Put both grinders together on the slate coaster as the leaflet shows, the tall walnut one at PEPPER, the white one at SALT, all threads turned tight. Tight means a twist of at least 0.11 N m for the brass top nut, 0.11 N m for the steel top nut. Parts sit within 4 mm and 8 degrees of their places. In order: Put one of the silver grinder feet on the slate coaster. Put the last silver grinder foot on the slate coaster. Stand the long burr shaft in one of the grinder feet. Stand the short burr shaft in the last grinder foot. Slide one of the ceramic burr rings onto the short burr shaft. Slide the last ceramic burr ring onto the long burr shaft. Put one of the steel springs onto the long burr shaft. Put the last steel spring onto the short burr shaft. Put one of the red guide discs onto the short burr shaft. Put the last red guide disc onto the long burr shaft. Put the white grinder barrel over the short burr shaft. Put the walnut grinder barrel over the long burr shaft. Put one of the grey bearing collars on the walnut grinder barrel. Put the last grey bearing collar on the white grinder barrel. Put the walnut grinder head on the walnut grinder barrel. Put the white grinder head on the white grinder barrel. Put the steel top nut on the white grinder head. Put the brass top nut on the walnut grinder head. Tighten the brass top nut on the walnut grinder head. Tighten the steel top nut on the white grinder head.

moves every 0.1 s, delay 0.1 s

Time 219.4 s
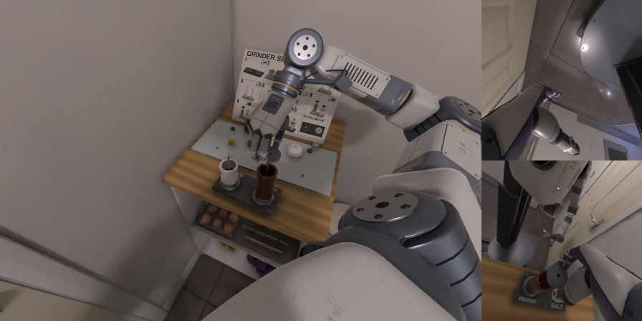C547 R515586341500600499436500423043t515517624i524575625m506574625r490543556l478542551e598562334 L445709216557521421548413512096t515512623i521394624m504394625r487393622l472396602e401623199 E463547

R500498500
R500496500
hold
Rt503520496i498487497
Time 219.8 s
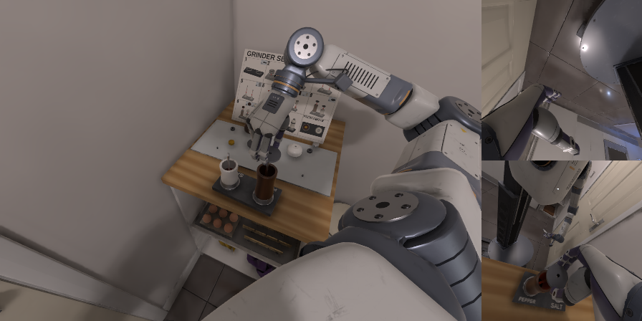C547 R515585341500600499436500423043t515517624i524575625m506574625r490543556l478542551e598562334 L445708216557521421548413512096t515512623i521394624m504394625r487393622l472396602e401623199 E463547

hold
hold
hold
hold
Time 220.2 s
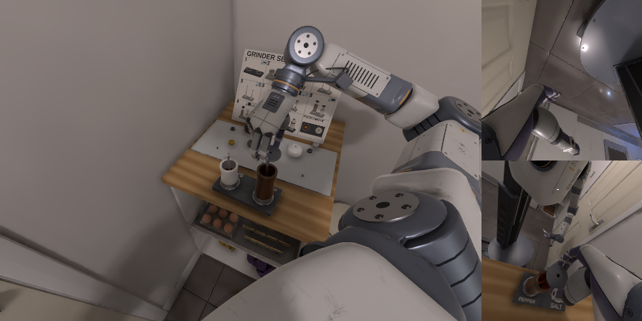C547 R515585341500600499436500423043t516516624i523575625m506574625r490543556l478542551e598562334 L445708216557521421548413512096t515512623i521394624m504394625r487393622l472396602e401623199 E463547

hold
R501500500
hold
R501501499
R501502499t501520497m501493499
R501504500
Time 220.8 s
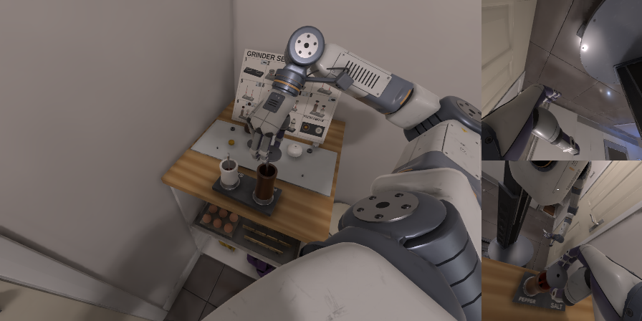C547 R515585341500600499436500423043t516516624i523575625m506574625r490543556l478542551e599562334 L445709216557521421548413512096t515512623i521394624m504394625r487393622l472396602e401623199 E463547

R500505500
R500505500
R500500500
hold
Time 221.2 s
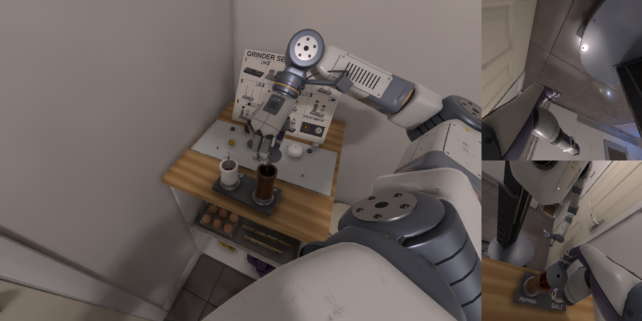C547 R515586341500600500436500423043t516516625i523575625m507574625r490543556l478542551e599561333 L445709216557521421548413512096t515512623i521394624m504394625r487393622l472396602e401623200 E463547

hold
hold
hold
hold
R500498500
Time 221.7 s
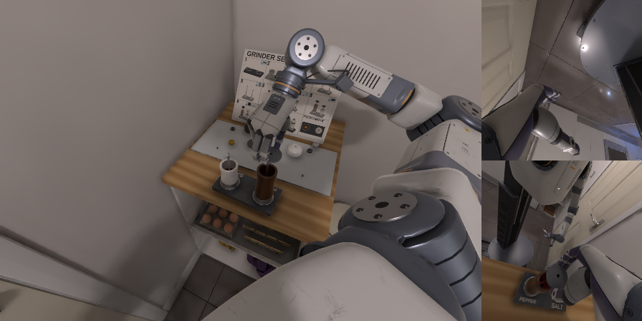C547 R515586341500600499436500423043t515516625i523575625m507574625r490543556l478542551e599561333 L445709216557521421548413512096t515512623i521394624m504394625r487393622l472396602e401623199 E463547

R500495500
hold
hold
hold
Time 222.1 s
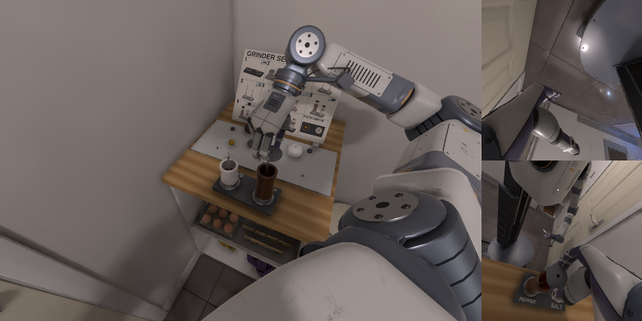C547 R515584340500600499436500423043t515516625i523575625m507574625r490543556l478542551e599562334 L445708216557521421548413512096t515512623i521394624m504394625r487393622l472396602e401623199 E463547

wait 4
R499500500
R497500500
R497501500
R498503500
R499504500
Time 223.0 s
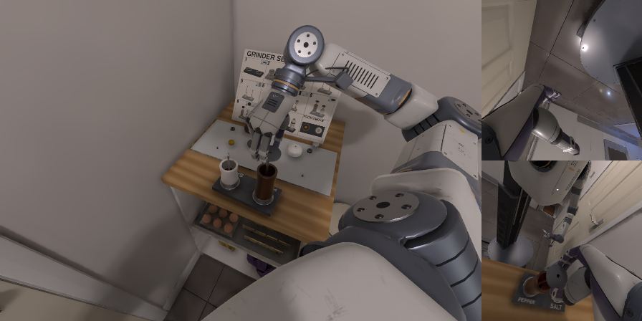C547 R514584340500600499436500423043t515516625i523575625m507574625r490543556l478542551e598563334 L445709216557521421548413512096t515512623i521394624m504394625r487393622l472396602e401623199 E463547

R500505500
R500505500
R500505500
hold
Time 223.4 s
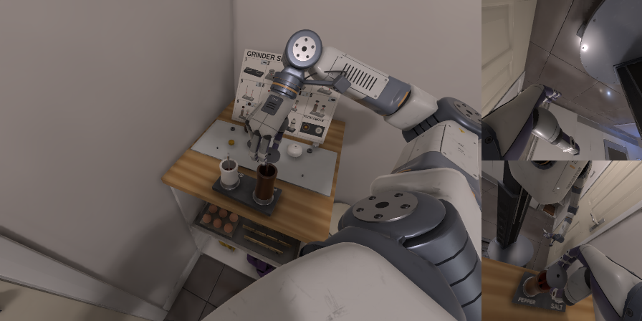C547 R514586341500600499436500423043t515516625i523575625m507574625r490543556l478542551e598563334 L445709216557521421548413512096t515512623i521394624m504394625r487393622l472396602e401623199 E463547

R500502500
hold
Rt501521496i499489498m500492498
hold
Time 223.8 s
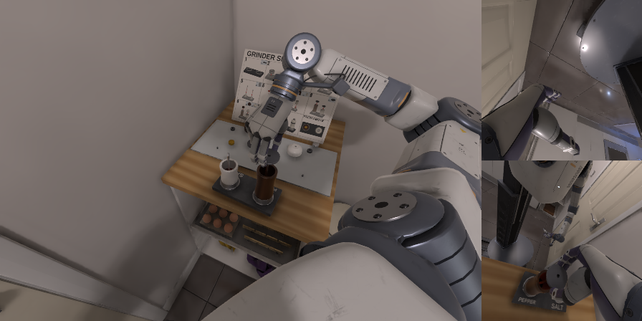C547 R514587341500600499436500423043t515516625i523575625m507574625r490543556l478542551e598562334 L445709216557521421548413512096t515512623i521394624m504394625r487393622l472396602e401623199 E463547

R500501500
R501510500
R501520500
R501525499
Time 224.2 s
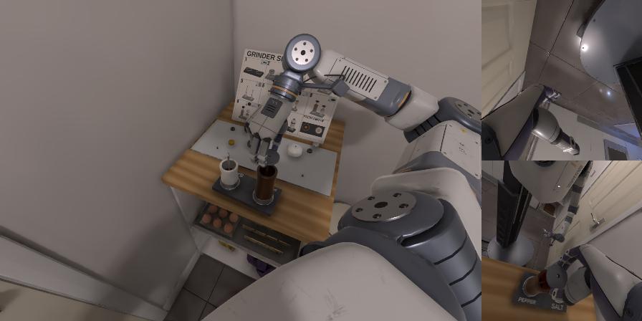C547 R514589341500600499436500423043t515516624i524575625m507574625r490543556l478542551e599562333 L445709216557521421548413512096t515512623i521394624m504394625r487393622l472396602e401623199 E463547

R500523500
R500517500
R500511500
R500506500
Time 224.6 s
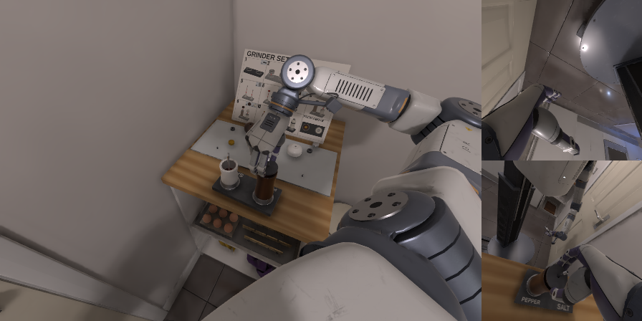C547 R514598340500600499436500423043t515516624i524575625m507574625r490543556l478542551e601561332 L445708216557521421548413512096t515512623i521394624m504394625r487393622l472396602e401623199 E463547

hold
hold
Rt502516497i498491498m500494498
Rt501505500i499497500m500498500
Rt500499500i500501500m500501500
